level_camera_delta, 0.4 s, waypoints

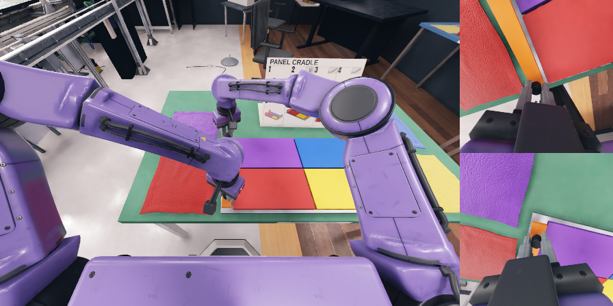R -13 479 440, -1 100 -1, 91 1 42, 21. L -12 479 180, 0 100 0, 84 0 -54, 21. Base. Head 0 54. Camera 561, 0 81 58, 100 0 0

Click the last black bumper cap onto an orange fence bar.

R500500500500500500490 L499504499500500500479 B500500500
